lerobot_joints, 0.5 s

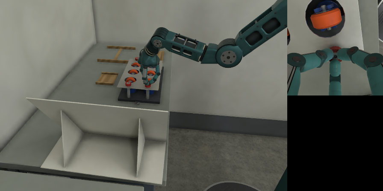R joints -33 32 71 -22 -69 -146, 546 260 112, 1 0 -100, -100 -2 -1, 9, tips 0 -12 152, 11 6 152, -11 6 152. Torso joints 811. Base. Camera -177 830 632, 67 -50 -55, -60 -80 1
{"j1.pos": -33.3, "j2.pos": 32.3, "j3.pos": 70.5, "j4.pos": -21.8, "j5.pos": -68.5, "j6.pos": -146.0, "grip.pos": 6, "thumb_x.pos": 0.0, "thumb_y.pos": -12.3, "thumb_z.pos": 152.1, "index_x.pos": 11.1, "index_y.pos": 6.4, "index_z.pos": 151.6, "middle_x.pos": -11.1, "middle_y.pos": 6.4, "middle_z.pos": 151.6, "t1.pos": 810.9, "forward.pos": 0.0, "left.pos": 0.0, "turn_left.pos": 0.0}

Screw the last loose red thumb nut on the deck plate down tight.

{"j1.pos": -36.9, "j2.pos": 47.0, "j3.pos": 40.9, "j4.pos": -40.0, "j5.pos": -89.0, "j6.pos": -88.1, "grip.pos": 6, "thumb_x.pos": 0.0, "thumb_y.pos": -12.9, "thumb_z.pos": 152.6, "index_x.pos": 10.9, "index_y.pos": 6.5, "index_z.pos": 153.3, "middle_x.pos": -11.8, "middle_y.pos": 6.9, "middle_z.pos": 153.3, "t1.pos": 809.8, "forward.pos": 0.0, "left.pos": 0.0, "turn_left.pos": 0.0}
